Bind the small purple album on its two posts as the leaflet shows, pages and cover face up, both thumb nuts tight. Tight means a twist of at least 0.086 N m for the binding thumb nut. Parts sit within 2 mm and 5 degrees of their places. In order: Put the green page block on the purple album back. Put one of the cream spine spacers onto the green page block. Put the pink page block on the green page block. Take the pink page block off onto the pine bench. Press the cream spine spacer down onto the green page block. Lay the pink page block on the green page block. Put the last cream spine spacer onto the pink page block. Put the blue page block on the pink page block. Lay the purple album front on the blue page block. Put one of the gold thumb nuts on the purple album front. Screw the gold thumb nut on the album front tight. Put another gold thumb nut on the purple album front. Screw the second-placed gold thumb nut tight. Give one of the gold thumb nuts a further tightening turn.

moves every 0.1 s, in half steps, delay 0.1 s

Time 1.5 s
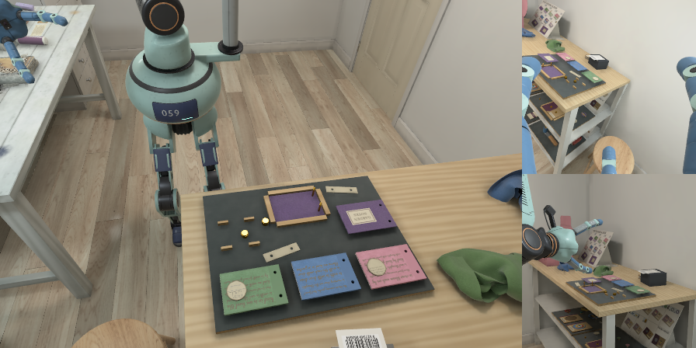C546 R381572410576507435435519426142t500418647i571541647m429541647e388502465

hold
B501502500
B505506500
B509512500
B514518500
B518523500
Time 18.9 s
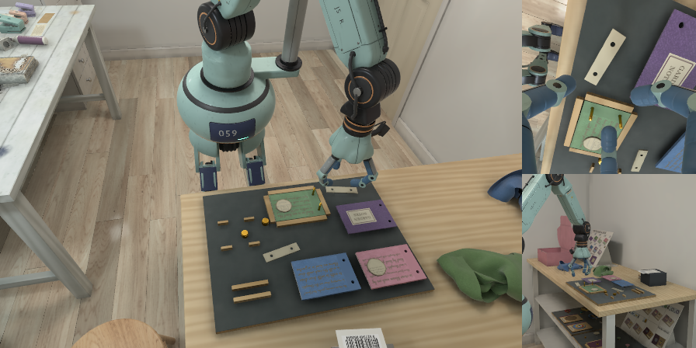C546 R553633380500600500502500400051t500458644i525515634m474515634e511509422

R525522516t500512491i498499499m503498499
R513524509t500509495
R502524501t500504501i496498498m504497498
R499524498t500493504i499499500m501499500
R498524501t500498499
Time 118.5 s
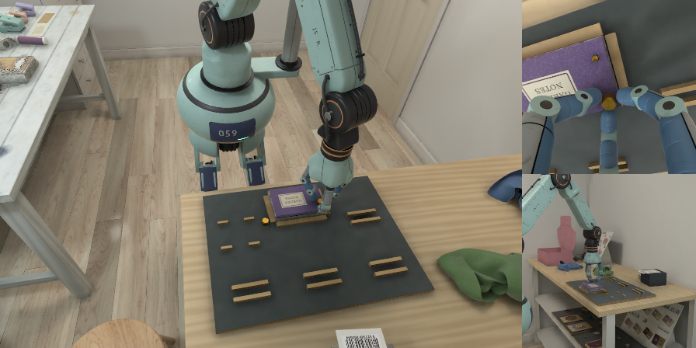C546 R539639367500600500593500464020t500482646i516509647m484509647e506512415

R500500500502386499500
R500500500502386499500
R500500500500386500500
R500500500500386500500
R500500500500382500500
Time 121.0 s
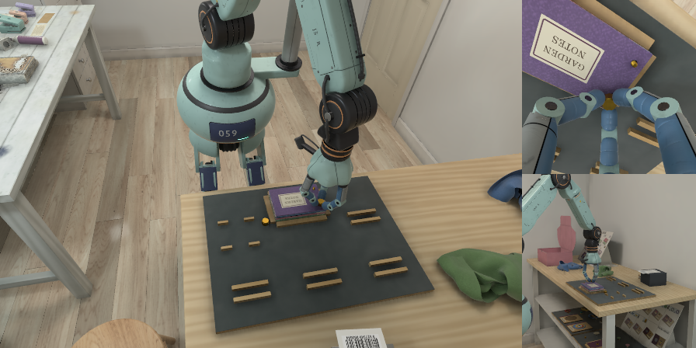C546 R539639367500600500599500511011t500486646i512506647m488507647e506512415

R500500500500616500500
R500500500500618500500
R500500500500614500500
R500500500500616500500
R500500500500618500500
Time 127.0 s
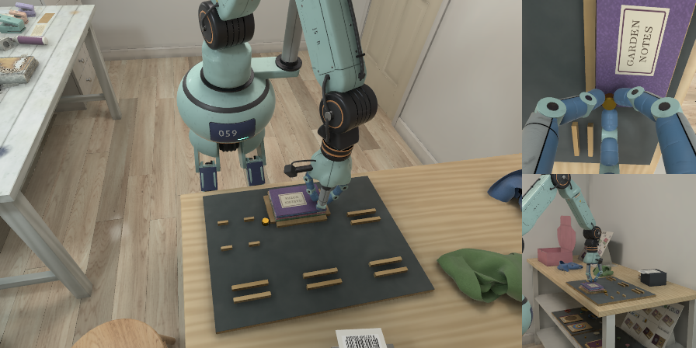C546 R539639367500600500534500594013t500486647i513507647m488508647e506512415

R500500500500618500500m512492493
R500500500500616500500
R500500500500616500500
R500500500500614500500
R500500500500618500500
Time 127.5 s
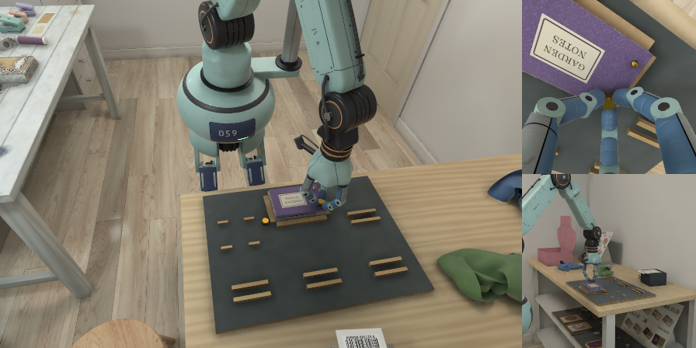C546 R539639367500600500600500500011t500487646i512506646m489507647e506512415

R500500500501614502500
R500500500501614502500
R500500500498614501500
R500500500498616501500
R500500500500616500500i488495494m510491494
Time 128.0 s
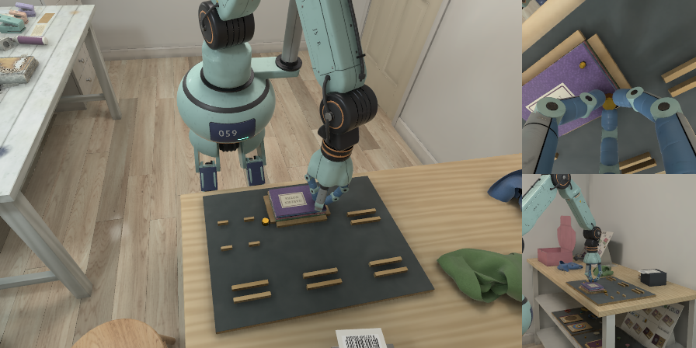C546 R539639367500600500545500411011t500487646i512506646m489508647e506512415

R500500500500616500500
R500500500500616500500
R500500500500618500500
R500500500498618501500
R500500500498614501500
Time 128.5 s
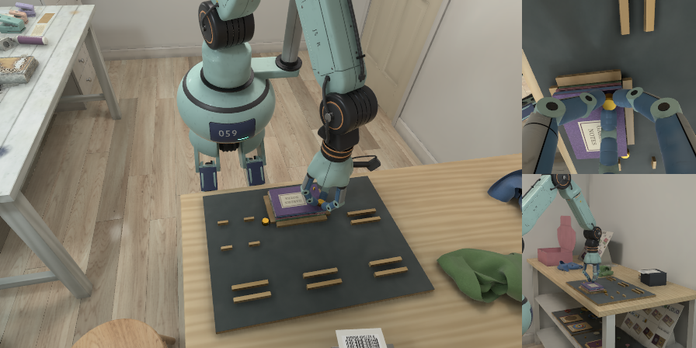C546 R539639367500600500449500414011t500487646i512507646m488507647e506512415

R500500500500616500500
R500500500500616500500
R500500500498616501500
R500500500498616501500
R501500502500612500500m512493493
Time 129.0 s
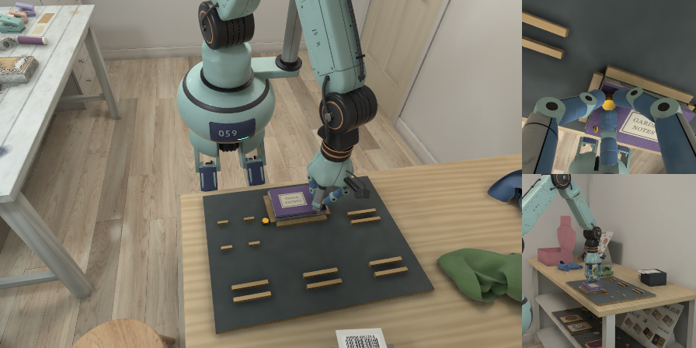C546 R539639367500600500402500518011t500487646i512507646m488507647e506512415

R500500500500592500500
R500500500500570500500
R500500500500538500500
R500500500500512500500t500507497i490496495m509493495
Rt500506498i492497496m508494496
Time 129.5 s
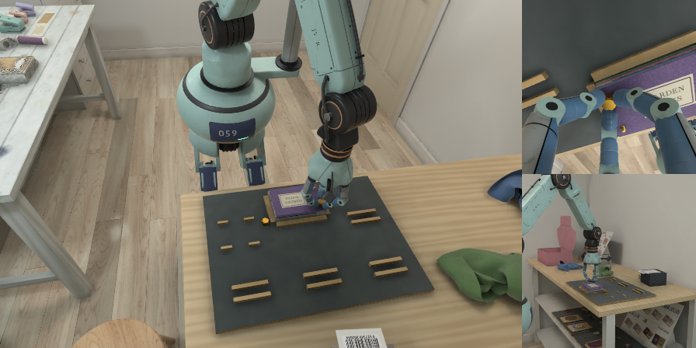C546 R539639367500600500425500566011t500487646i512507646m488507647e506512415

hold
R500498500500494500500t500505498i494497497m506495497
R500498500500472500500t500502499i498499499m502498499
R500500500500446500500t500499500i501500500m499501500
R500500500500416500500t500497500i503501500m498502500
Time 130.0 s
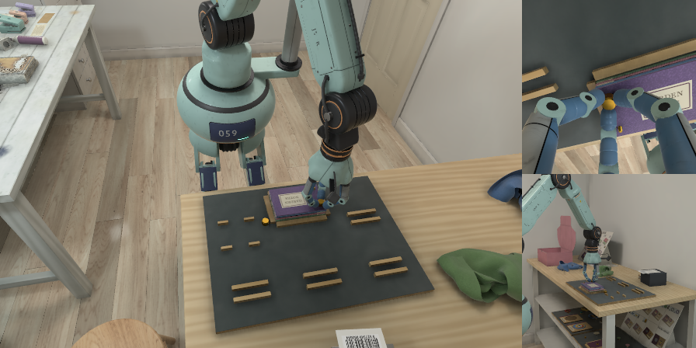C546 R539639367500600500416500554013t500486647i512507647m487507647e506512415

R500500500500396500500t500497499m498502499
R500500500500386500500
R500500500500384500500i501501500m498501500
R500500500502384499500t500499500i501501500m499501500
R500500500502384499500
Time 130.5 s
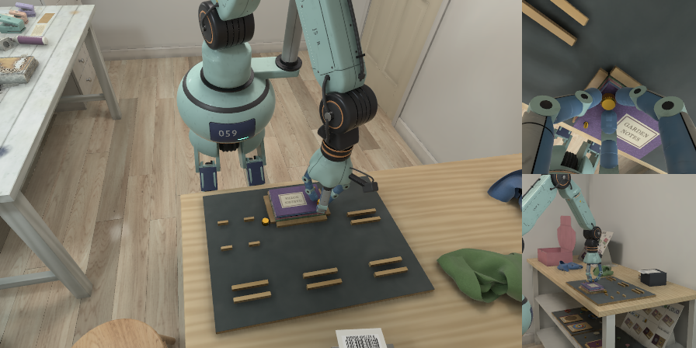C546 R539639367500600500410500456019t500483646i515508646m484509647e506512415

R500500500500386500500
R500500500500384500500
R500500500500384500500
R500500500502386499500
R500500500502386499500
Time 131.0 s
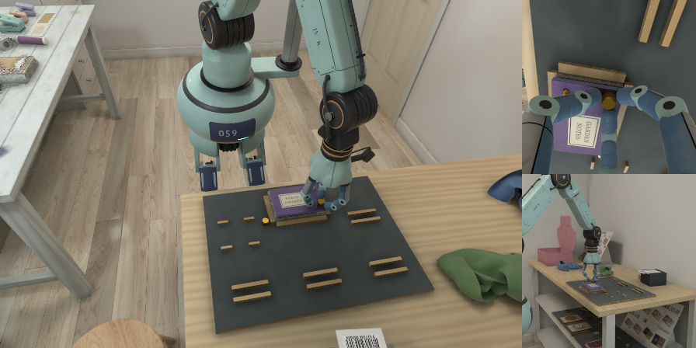C546 R539639367500600500508500400020t500482646i516509647m484509647e506512415

R500500500500384500500
R500500500500384500500
R500500500502384499500
R500500500502384499500
R500500500500384500500
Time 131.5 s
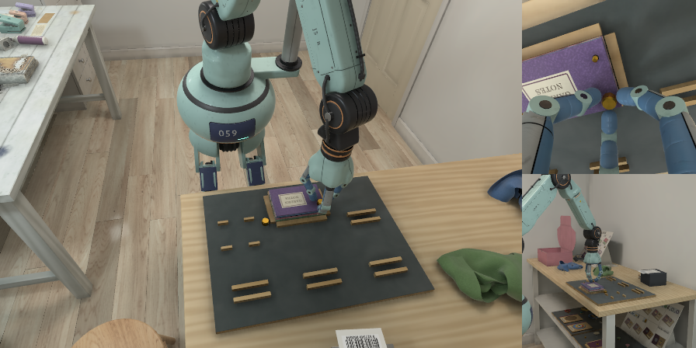C546 R539639367500600500593500463020t500482646i516509647m484509647e506512415

R500500500500384500500
R500500500500386500500
R500500500500386500500
R500500500500386500500
R500500500502384499500
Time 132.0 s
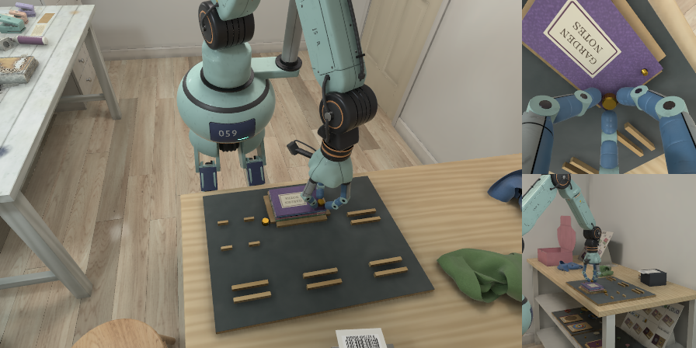C546 R539639367500600500574500567020t500482646i516509647m484509647e506512415

R500500500502384499500
R500500500500384500500
R500500500500390500500
R500500500500408500500
R500500500499428498500
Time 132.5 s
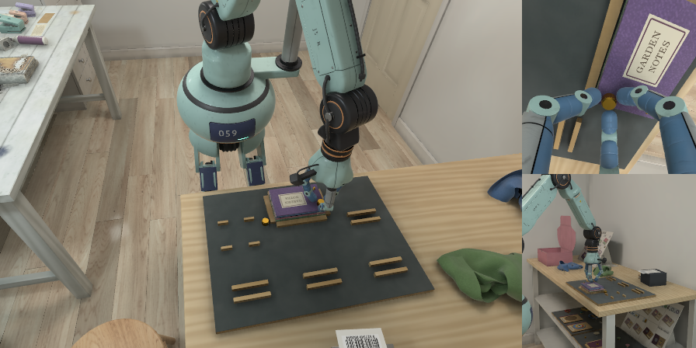C546 R539639367500600500488500599020t500482646i516509647m484509647e506512415

R500500500499462498500
R500500500500488500500
hold
hold
R500500500500528500500t500504500i496498500m504497500
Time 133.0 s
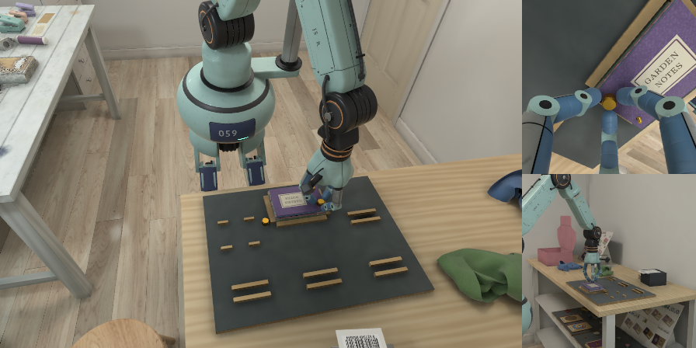C546 R539639367500600500464500593020t500482646i516509647m484509647e506512415

R500500500500558500500
R500500500500584500500t500504500i496498500m505497500
R500500500500606500500t500504500i499500500m501499500
R500500500500612500500t500501499i497498498m503498498
R500500500501614502500t500504498i492496496m507495496
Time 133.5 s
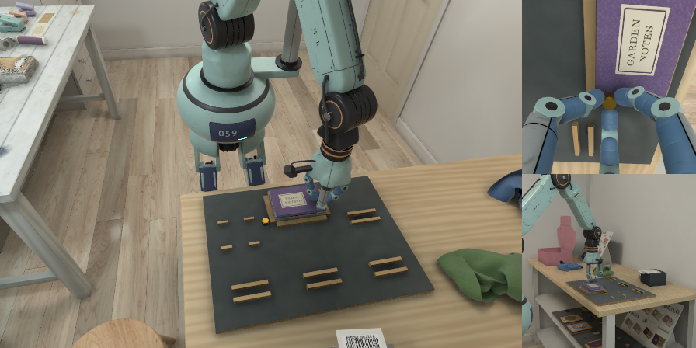C546 R539639367501600500535500594014t500486647i514507647m487508647e506512415

R500500500501618502500t500507496i488494494m511493494
R500500500498618501500t500508496m511493494
R500500500498614501500i489495494m510493494
R500500500500616500500
R500500500500616500500
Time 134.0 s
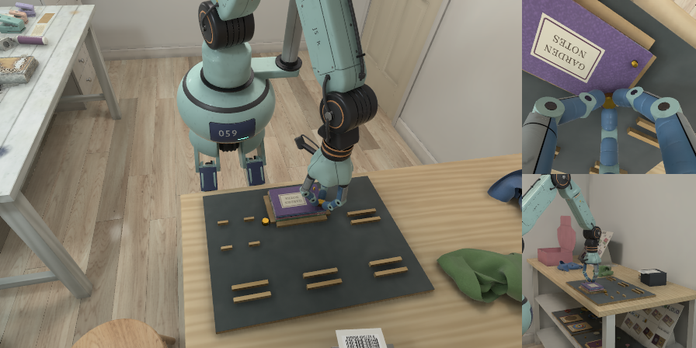C546 R539639367500600500600500500011t500486646i512506646m489507646e506512415

R500500500500616500500
R500500500500616500500
R500500500500616500500
R500500500500614500500
R500500500500616500500
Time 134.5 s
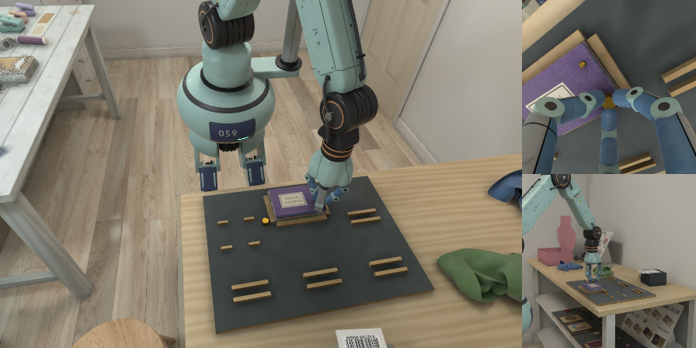C546 R539639367500600500555500416011t500486646i512506646m489507646e506512415

R500500500498616501500
R500500500498614501500
R500500500500616500500
R500500500500616500500
R500500500500616500500
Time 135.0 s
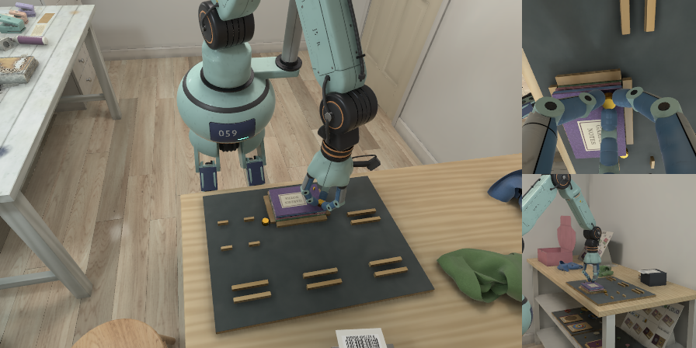C546 R539639367500600500440500420011t500486646i512506646m489507646e506512415

R500500500498616501500
R500500500498616501500
R500500500500616500500
R500500500500614500500
R500500500500610500500
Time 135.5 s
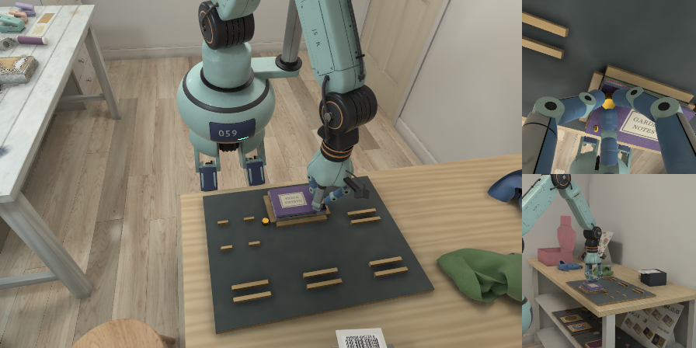C546 R539639367500600500402500518011t500486646i512506646m489507646e506512415

R500500500500592500500
R500500500498568501500
R500500500499540502500
hold
Rt500508496i489496495m509493494
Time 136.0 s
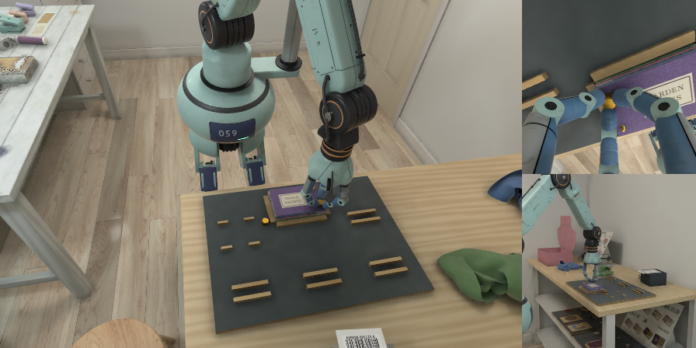C546 R539639367500600500425500566011t500486646i512506646m489507646e506512415

hold
R500500500499494498500t500506497i492497496m507494496
R500500500501472498500t500502499i497499499m503498499
R500498500502446499500t500499500i501500500m500501500
R500498500500416500500t500497500i503501500m498502500
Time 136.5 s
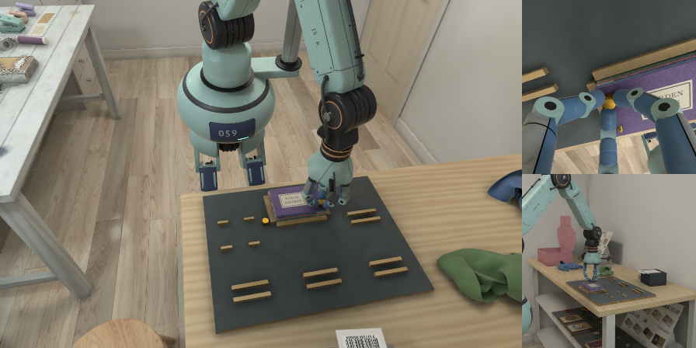C546 R539639367501600500416500554012t500486646i512507646m487506647e506512415

R501500502500394500500
R500500500500388500500
R500500500500384500500
R500500500500386500500i501500500m499501500
R500500500502386499500t500499500
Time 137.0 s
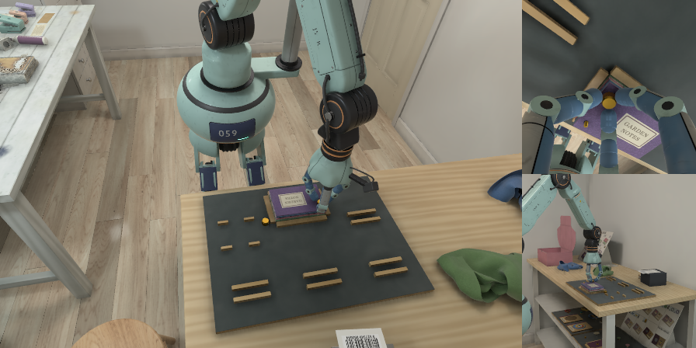C546 R539639367500600500415500448017t500483646i515508646m486508647e506512415

R500500500502384499500i501501500m499501500
R500500500500382500500
R500500500500384500500t500499501
R500500500502386499500
R500500500502384499500
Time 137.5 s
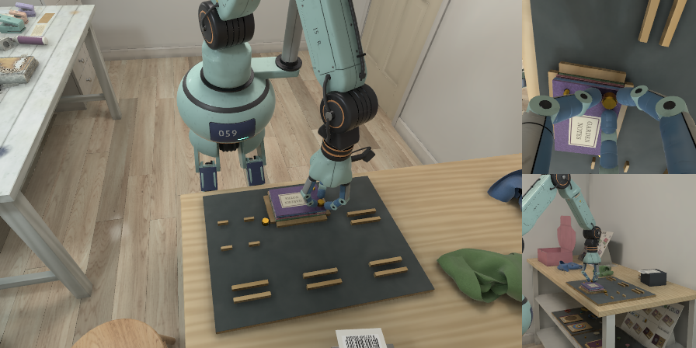C546 R539639367500600500509500400020t500482647i516509646m485509647e506512415

R500500500502382499500
R500500500500384500500
R500500500500382500500
R500500500502382499500
R500500500502384499500
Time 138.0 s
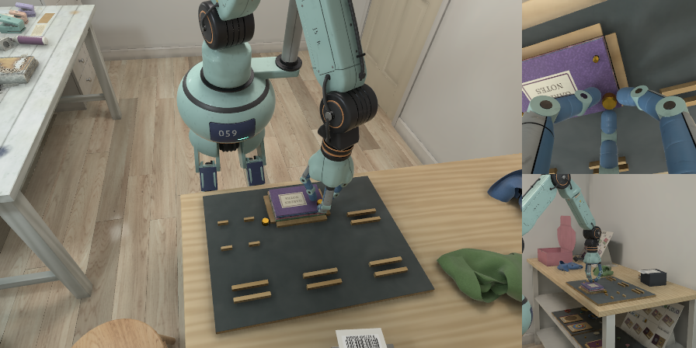C546 R539639367500600500589500454020t500482647i516509646m485509647e506512415

R500500500500382500500
R500500500500384500500
R500500500500386500500
R500500500500382500500
R500500500502384499500
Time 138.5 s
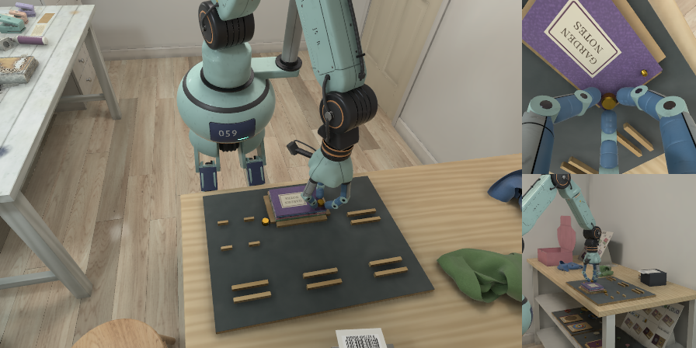C546 R539639367500600500581500559020t500482647i516509646m485509647e506512415

R500500500502384499500
R500500500500386500500
R500500500500386500500
R500500500500408500500
R500500500499432498500
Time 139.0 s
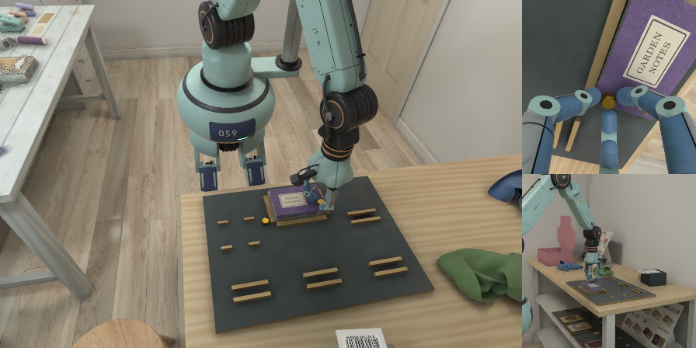C546 R539639367500600500486500599020t500482647i516509646m485509647e506512415

R500500500499462498500
R500500500500488500500
hold
hold
R500500500500526500500t500506500i496498500m504498500
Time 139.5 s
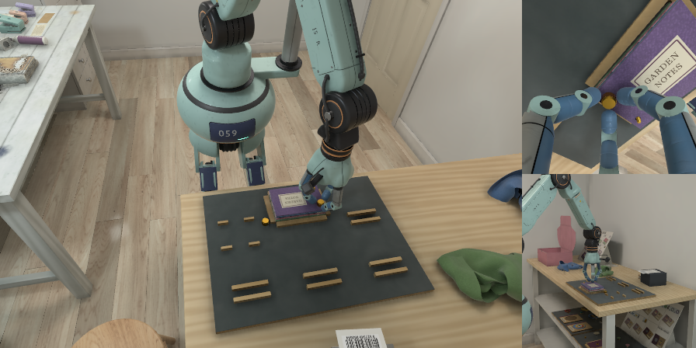C546 R539639367500600500463500593020t500482647i516509646m485509647e506512415

R500500500500558500500
R500500500500586500500t500506500i496498500m504497500
R500500500500606500500t500501499i498499500m505497500
R498502501500614500500t500504498i496498498m504497498
R498502501500616500500t500508496i492496495m507495495
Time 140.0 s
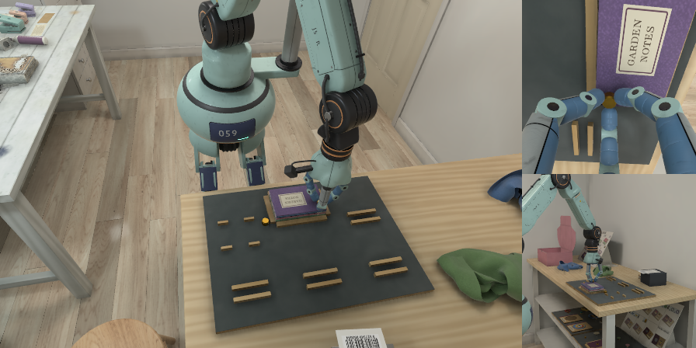C546 R539639367500600500544500590013t500486647i513507647m488507648e506512415

R500500500501616502500t500509496i491495495m509494494
R500500500501614502500
R501500502500616500500i492496496
R501500502500616500500
R500500500500618500500
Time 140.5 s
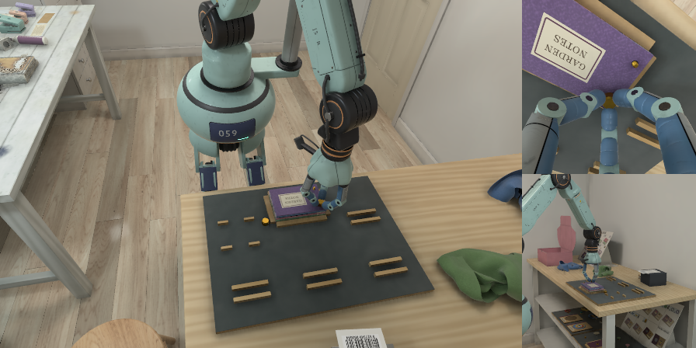C546 R539639367500600500599500512011t500487647i512507646m488507646e506512415

R500500500498614501500
R500500500498614501500
R500500500500618500500
R500500500500616500500
R500500500500614500500
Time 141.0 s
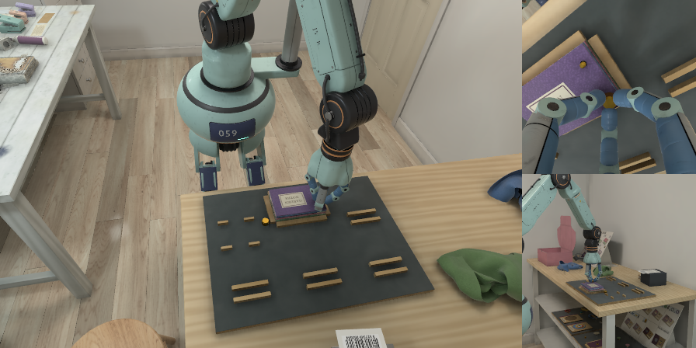C546 R539639367500600500546500411011t500487647i512507646m489507646e506512415

R500500500500616500500
R499500498500618500500
R499500498498618501500
R500500500498618501500
R500500500500616500500
